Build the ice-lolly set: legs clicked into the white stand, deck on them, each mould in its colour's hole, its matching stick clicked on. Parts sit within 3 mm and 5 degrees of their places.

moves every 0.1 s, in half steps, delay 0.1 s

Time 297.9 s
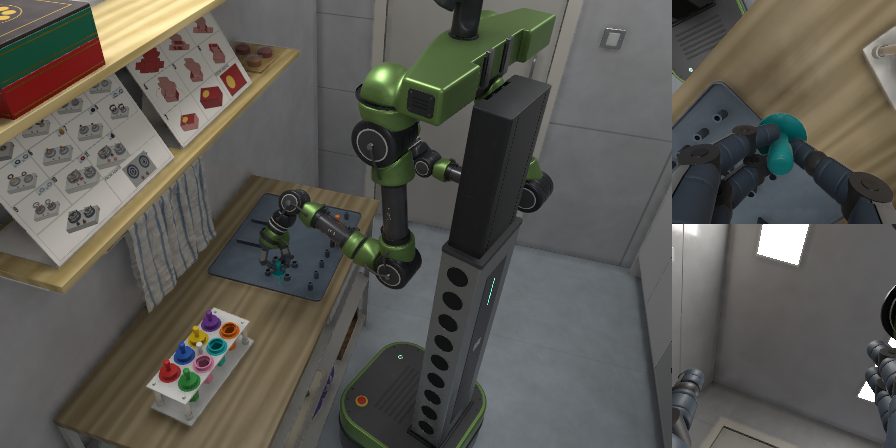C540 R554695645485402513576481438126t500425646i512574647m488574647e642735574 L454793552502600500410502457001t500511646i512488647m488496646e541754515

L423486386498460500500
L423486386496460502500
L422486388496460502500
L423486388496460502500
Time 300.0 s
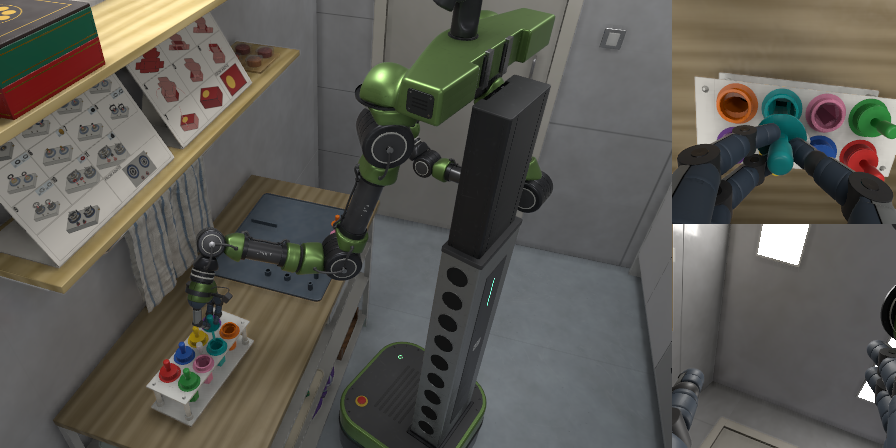C540 R553695645485402513576481438126t500425646i512574647m488574647e642735574 L415788495503600498459499409001t500511646i512488647m488496646e505752521

L506516499498500498500
L508536497
L508558497
L506568499
L504570500
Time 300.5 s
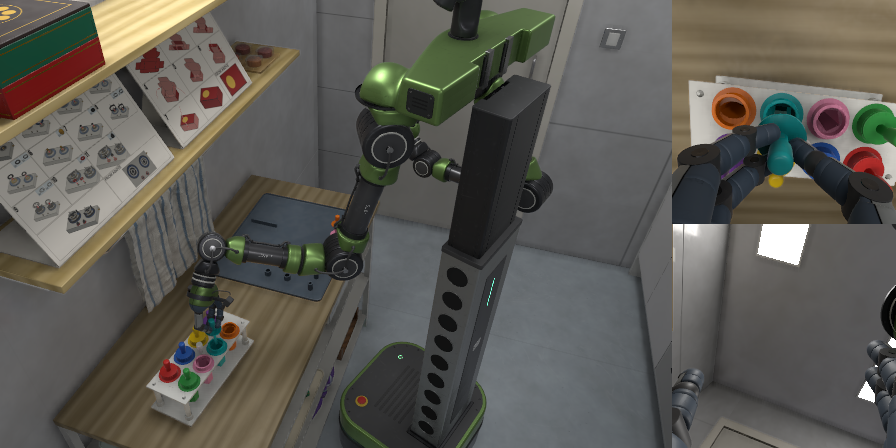C540 R553695645485402513576481438126t500425646i512574647m488574647e642735574 L416793494504600497459499409001t500511646i512488647m488496646e506752521

L504568500500500500500
L502556500
L504542500
L504532500
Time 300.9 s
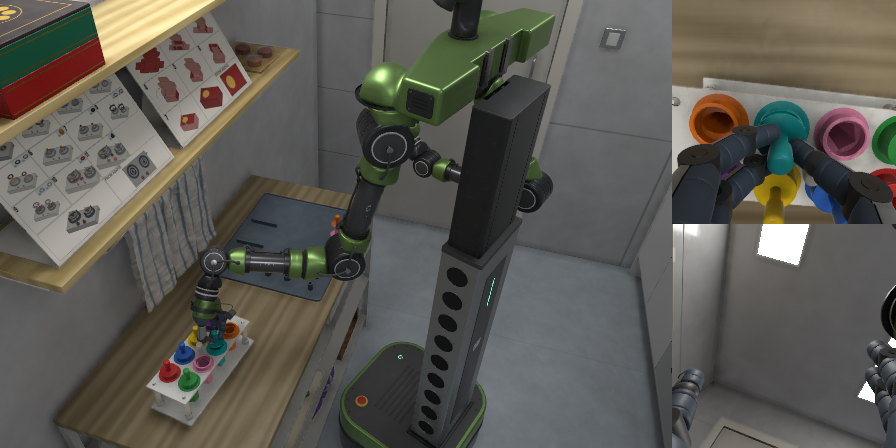C540 R553695645485402513576481438126t500425646i512574647m488574647e642735574 L416805494505600497459499409001t500511646i512488647m488496646e507753522

L506528503
L510536503
L510544503
L510544503
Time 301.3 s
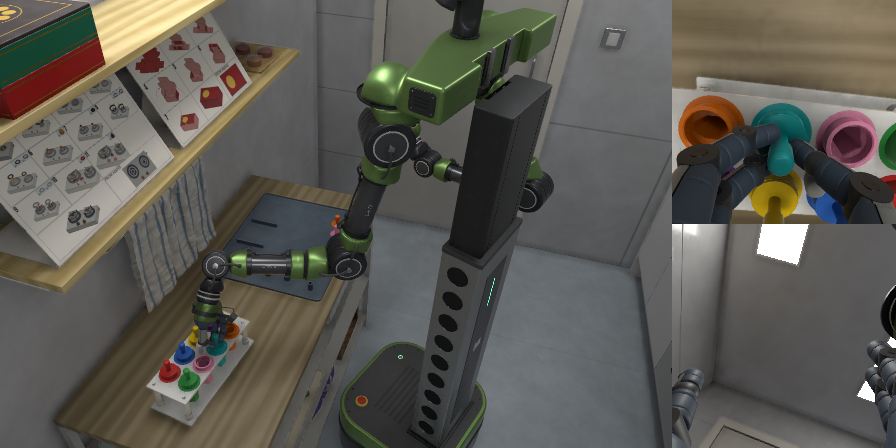C540 R555695645486402513576481438126t500425646i512574647m488574647e642735574 L417807494502600496459498409001t500511645i512489646m488497646e507753522

hold
L510544501
hold
hold
L504520500
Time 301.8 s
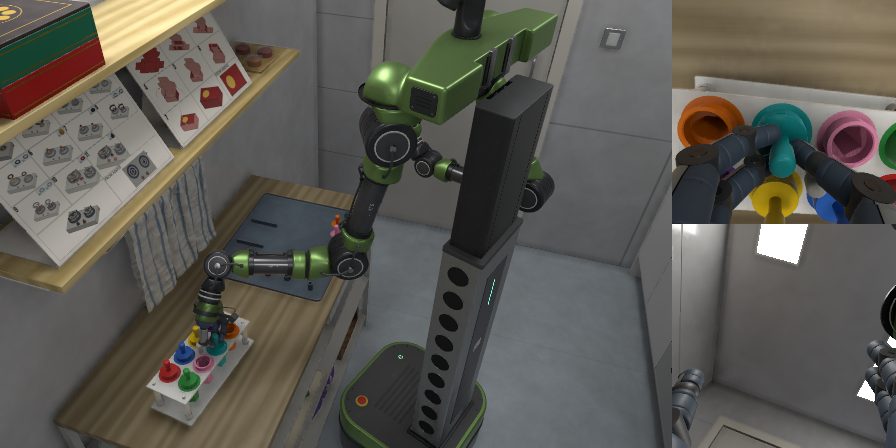C540 R555695645486402513576481438126t500425646i512574647m488574647e642735574 L417808494501600496459497409001t500511645i512489645m488497645e508753522

L500500500t500498500i500502500
L500496500t500499500i500501500
L500496500t500501500i500499500m500499500
Lt500503500i500498500m500498500
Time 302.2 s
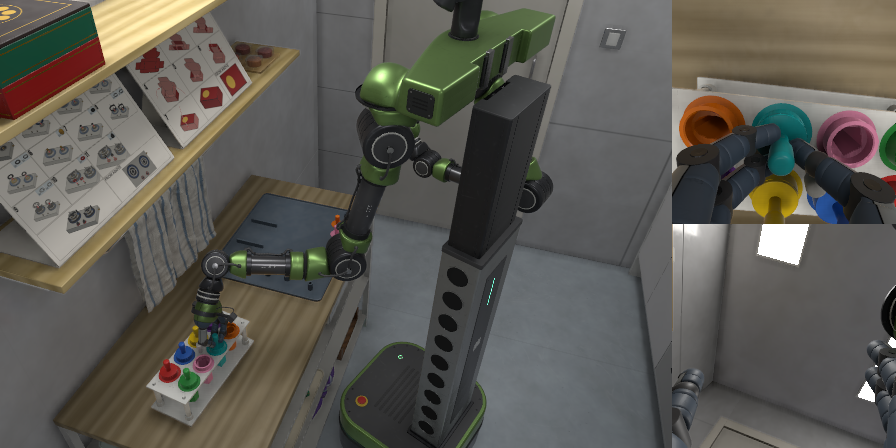C540 R553695645485402512576481438126t500425646i512574647m488574647e642735574 L416807494504600497459499409001t500511645i512488646m488497646e507753522

Lt500504500i500497500m500496500
Lt500505500i500496499m500495500
Lt500506500i500493500m500486500
Li500496501m500488501
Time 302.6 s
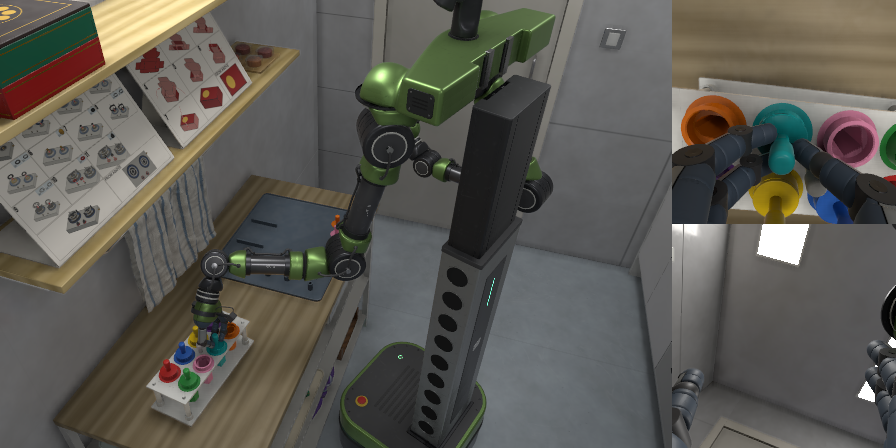C540 R554695645485402513576481438126t500425646i512574647m488574647e642735574 L417807494504600497459499409011t500516645i512484646m488491645e507753522

Li500497501m500490501
Lt500502501
hold
L502498502
Lm500499500
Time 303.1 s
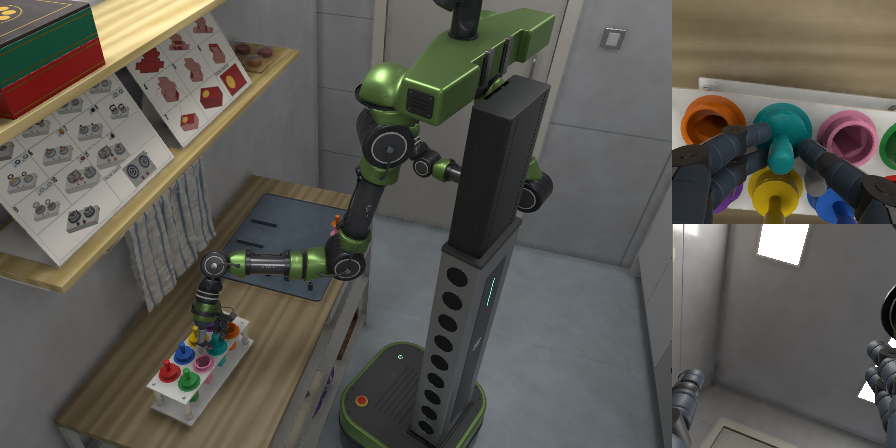C540 R553695645485402513576481438126t500425646i512574647m488574647e642735574 L416807494504600497459499409021t500520646i512481647m488482646e507753522

L502494502
L502488500
L502468500
L504444502t500503500i500497500m500497500
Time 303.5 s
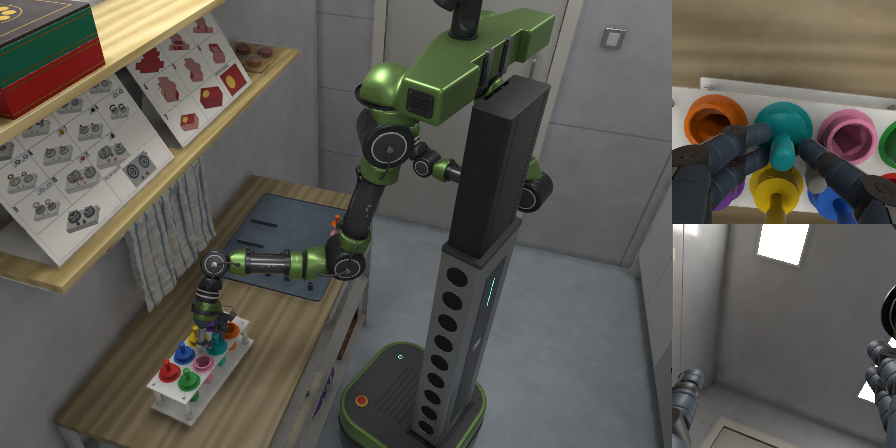C540 R553695645485402513576481438126t500425646i512574647m488574647e642735574 L416806495504600497459499409022t500520646i512481647m488481646e507753522

L507422509500504500500
L516414522500508500500i500497500m500497500
L532430550500518500500
L549456576502526500500
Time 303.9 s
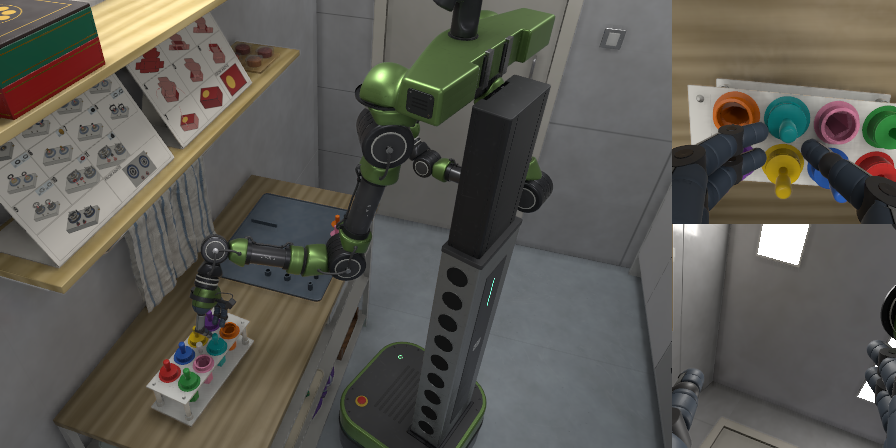C540 R553695645485402513576481438126t500425646i512574647m488574647e642735574 L418792498504600497456499410027t500523646i512478647m488478646e509753522

L565484600502534498500
L574502609502538498500
L575512616502542498500
L575516616504542500500
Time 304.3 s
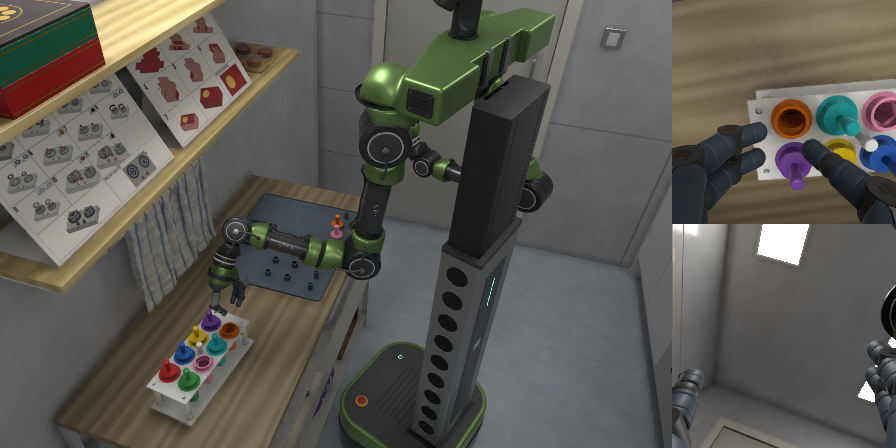C540 R553695645485402513576481438126t500425646i512574647m488574647e642735574 L428790513504600497440500420028t500523646i512478647m488478646e518755524

L575516616504542500500
L575516616504542500500
L575516616504542498500
L575516616504542498500
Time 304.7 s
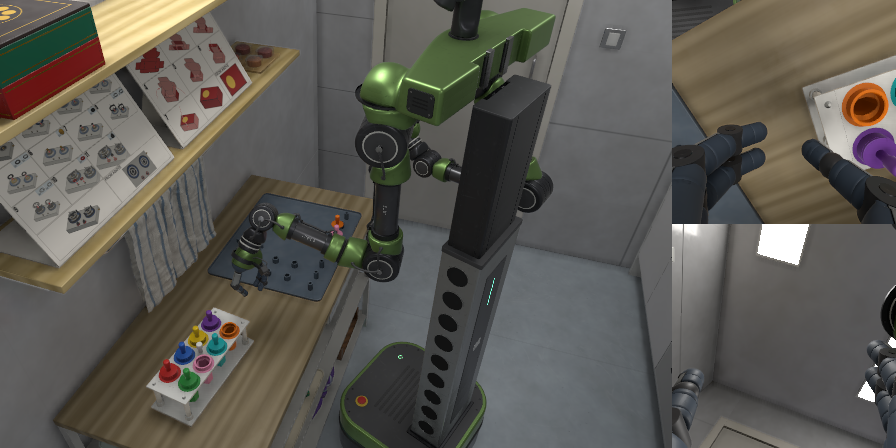C540 R554695645485402513576481438126t500425646i512574647m488574647e642735574 L442794536503600497420500440028t500523646i512478647m488478646e535755521

L573516615504542498500
L573516615504542500500
L573518617504540500500
L575518618504540500500
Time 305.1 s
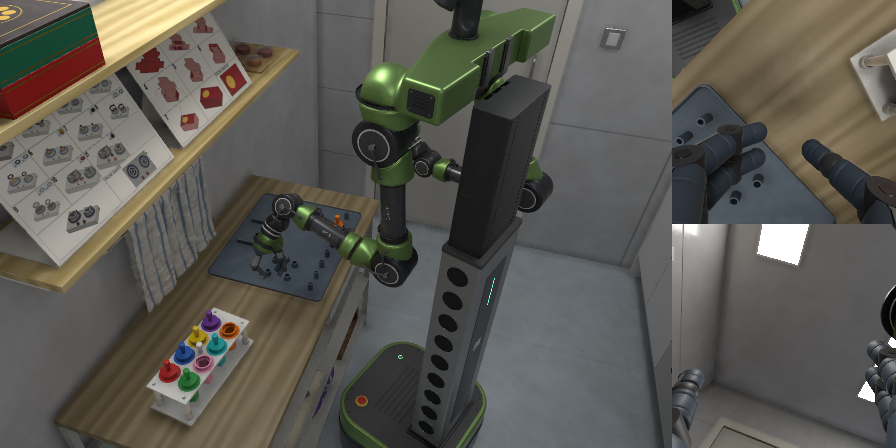C540 R554695645485402513576481438126t500425646i512574647m488574647e642735574 L455796555502600498408501462028t500523646i512478647m488478646e540754515

L573518617504542498500
L573516617504542498500
L573516617502542498500
L573516617502542498500
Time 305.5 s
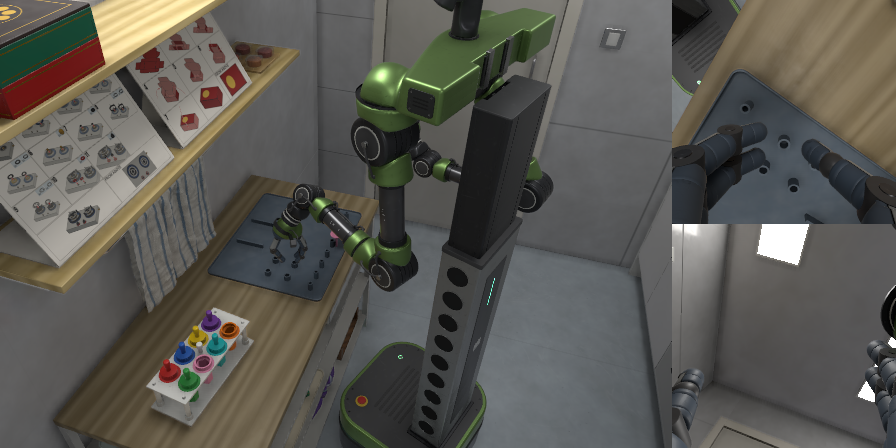C540 R554695645485402513576481438126t500425646i512574647m488574647e642735574 L466799573502600498402501482028t500523646i512478647m488478646e538754512

L575516618504542498500
L575518618504542498500
L575516618504542500500
L573516619504542500500
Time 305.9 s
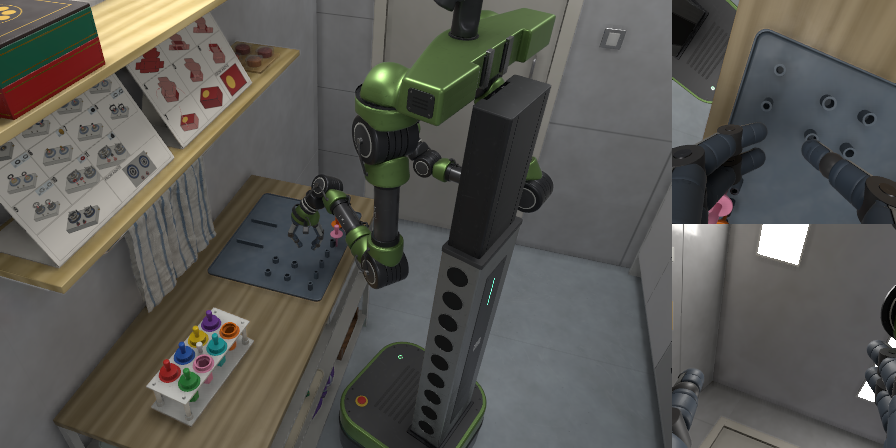C540 R554695645485402513576481438126t500425646i512574647m488574647e642735574 L479802593501600498400501507028t500523646i512478647m488478646e533754514

L573516619502542500500
L573516619502540498500
L573516617502540498500
L571514613502540498500
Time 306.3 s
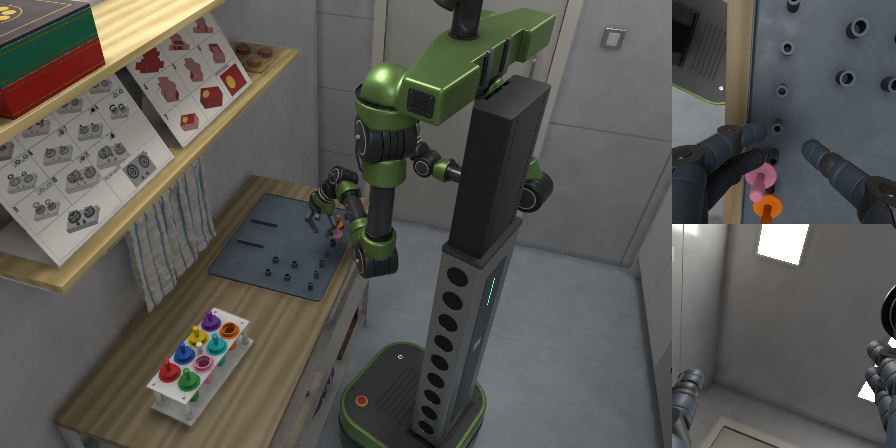C540 R554695645485402513576481438126t500425646i512574647m488574647e642735574 L491804613500600499405501531028t500523646i512478647m488478646e528755523

L561512596502534500500
L547510576502528500500
L529506544
L514502520
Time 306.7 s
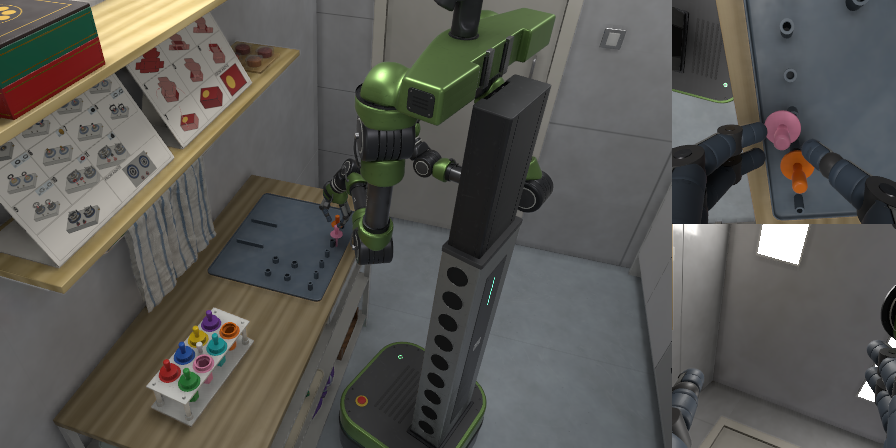C540 R554695645485402513576481438126t500425646i512574647m488574647e642735574 L502807630500600499413501550028t500523646i512478647m488478646e526754535

hold
hold
hold
hold
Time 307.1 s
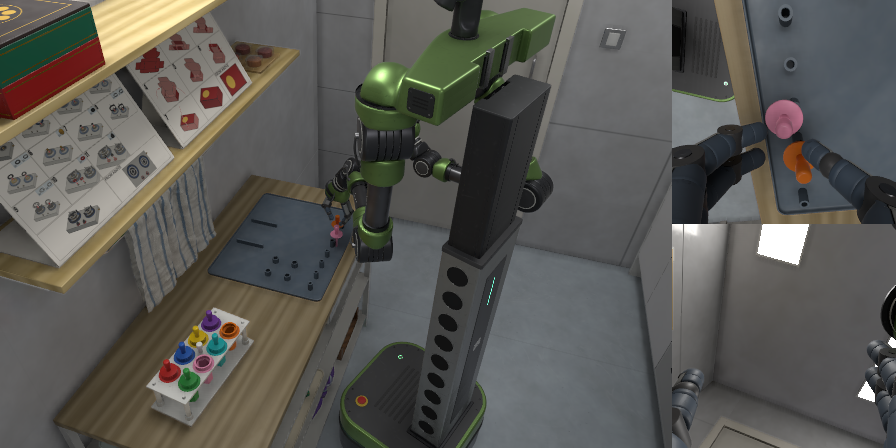C540 R554695645485402513576481438126t500425646i512574647m488574647e642735574 L502807630500600500414500551028t500523646i512478647m488478646e526754536

hold
L498500498
hold
L498500496
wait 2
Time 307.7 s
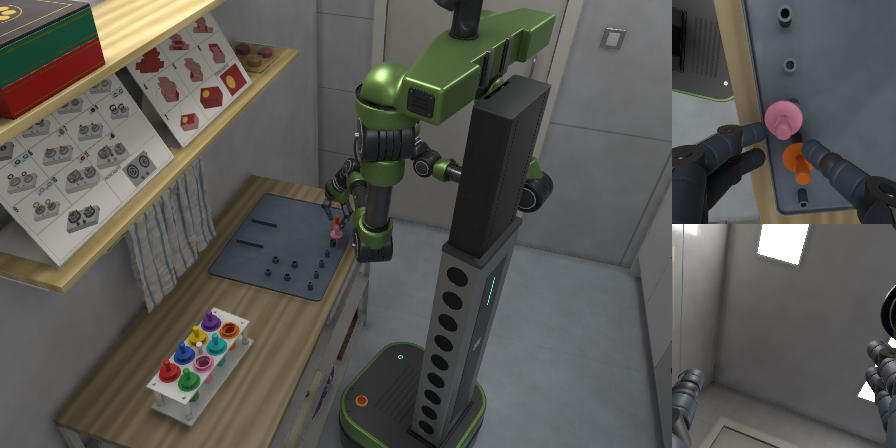C540 R554695645485402513576481438126t500425646i512574647m488574647e642735574 L502807630500600500414501551028t500523646i512478647m488478646e526754536

hold
L498518502502502500500
L496538502t500497500i500503500m500503500
L496554502t500497499i500502499m500501500
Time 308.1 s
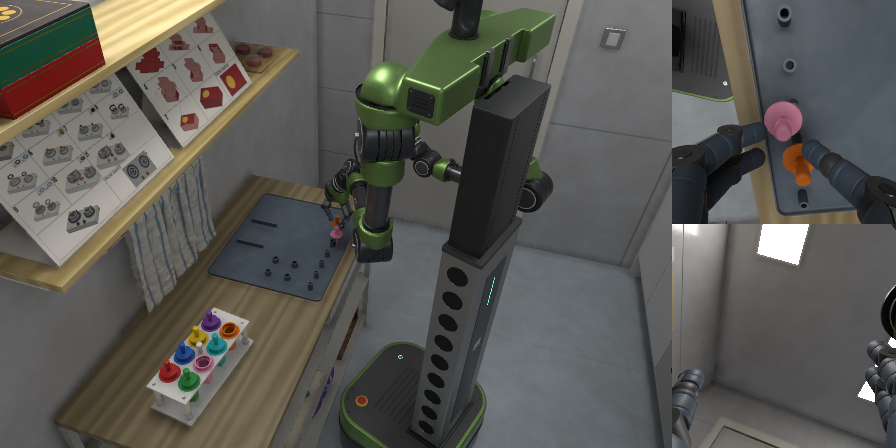C540 R554695645485402513576481438126t500425646i512574647m488574647e642735574 L502808630500600500414500551028t500523646i512478647m488478646e526754535

L498556500500502500500t500497500i500503500m500503500
L500550500t500497499m500501500
L500540498t500499500
L500524498
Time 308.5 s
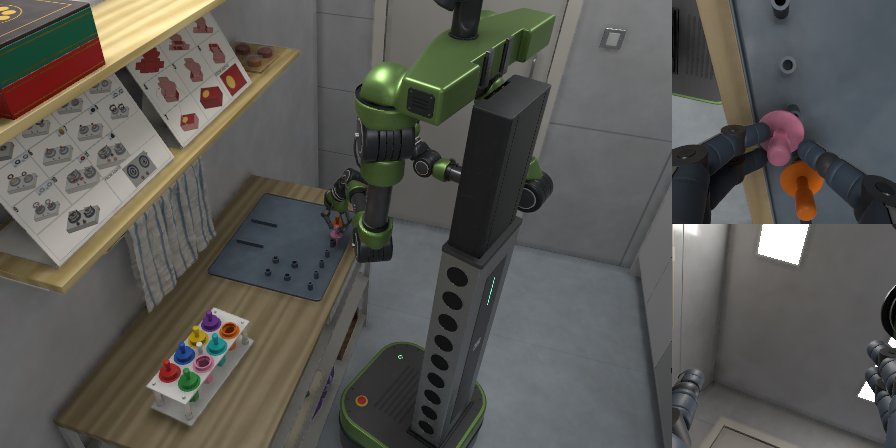C540 R554695645485402513576481438126t500425646i512574647m488574647e642735574 L501818630500600500414500552022t500519645i512481647m488480646e526754536

L500510498t500501500
hold
Lt500496500i500504500m500504500
Li500505500
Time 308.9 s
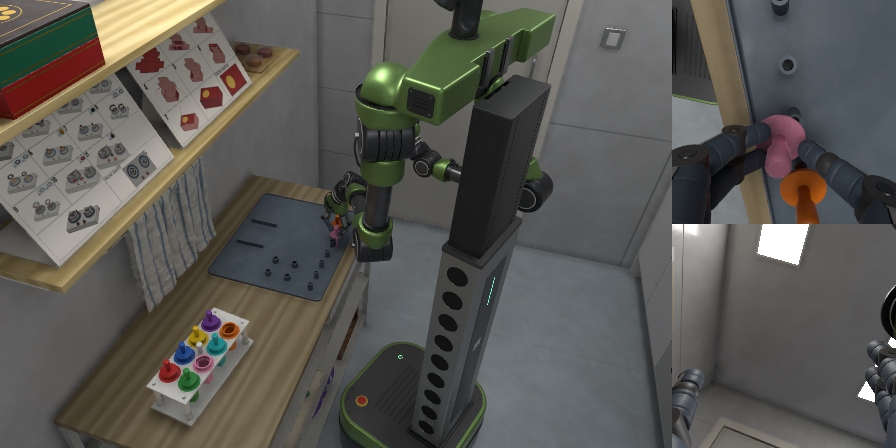C540 R554695645485402513576481438126t500425646i512574647m488574647e642735574 L501820630500600500415500552021t500519645i512482647m488481646e526754536

Li500505500m500504500
Lt500496500i500505500m500505500
Lt500496500i500505500
Lt500496500i500505500m500505500
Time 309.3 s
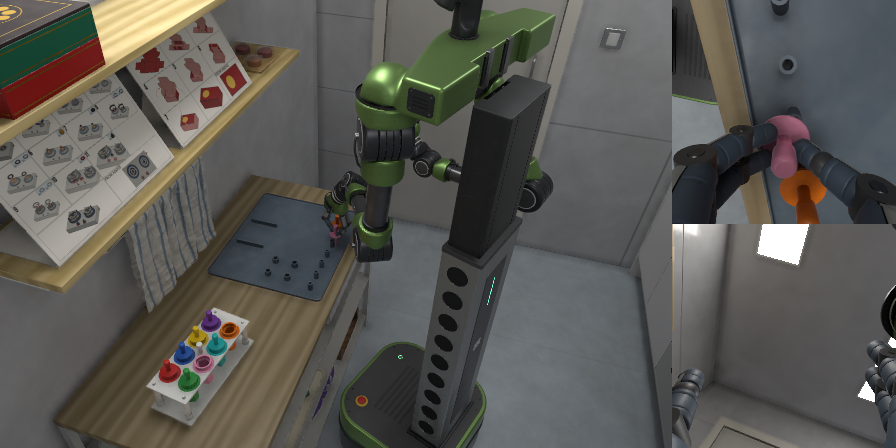C540 R554695645485402513576481438126t500425646i512574647m488574647e642735574 L501820630500600500415500552011t500515645i512487647m488486646e526754536

Lt500496500i500505500m500505500
Lt500496500i500505500m500505500
Lt500501500i500503500m500505500
Lt500501500i500500499m500505500
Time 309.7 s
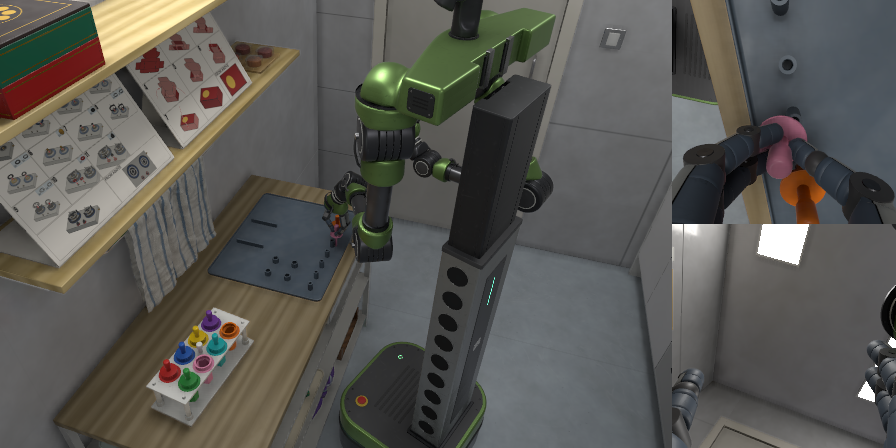C540 R554695645485402513576481438126t500425646i512574647m488574647e642735574 L501820630500600500415500552003t500512646i512491647m488491647e526754536

Lt500497499i500503499m500501499
hold
Lm500499499
Li500502499
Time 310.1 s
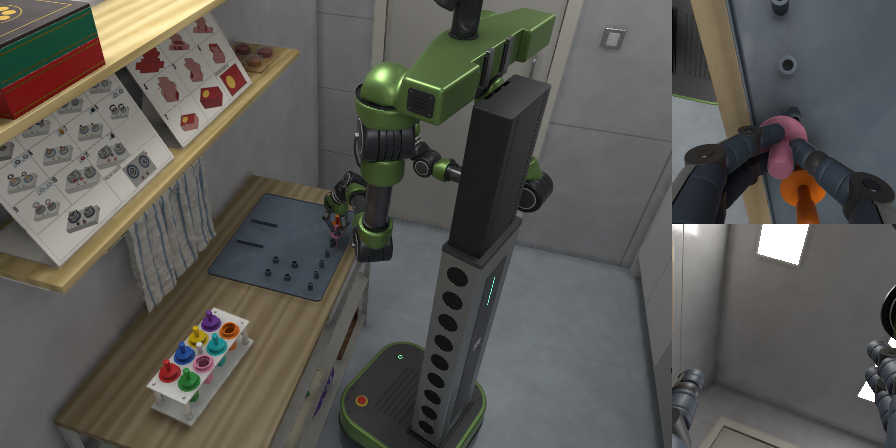C540 R554695645485402513576481438126t500425646i512574647m488574647e642735574 L501820630500600500415500552003t500511645i512492647m488491646e526754536

hold
hold
L500474498
L498446498
